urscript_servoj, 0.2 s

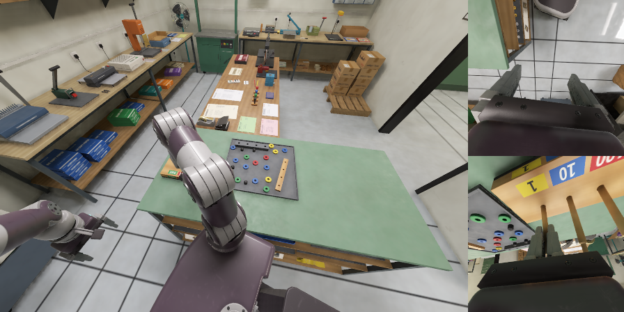R joints 28 16 48 96 -90 29 144, 357 -467 112, 3 -56 -83, 100 7 0, 11. L joints -25 32 0 104 0 45 31, 435 13 212, 0 0 -100, -11 99 0, 94. Torso joints 750. Base. Head -65 50. Camera -25 -71 801, 27 -58 -77, -90 -43 0
servoj([0.4877, 0.2840, 0.8441, 1.6761, -1.5773, 0.4977, 2.5069]) # right
rq_move(226) # right
servoj([-0.4366, 0.5597, -0.0071, 1.8101, 0.0053, 0.7772, 0.5468]) # left
rq_move(0) # left
set_torso([0.750])
set_base([0.000, 0.000, 0.0000])
set_head([-1.1306, 0.8734])

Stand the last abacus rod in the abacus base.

servoj([0.4840, 0.2925, 0.8805, 1.6453, -1.6113, 0.5037, 2.5480]) # right
rq_move(180) # right
set_base([0.000, 0.000, -0.0002])
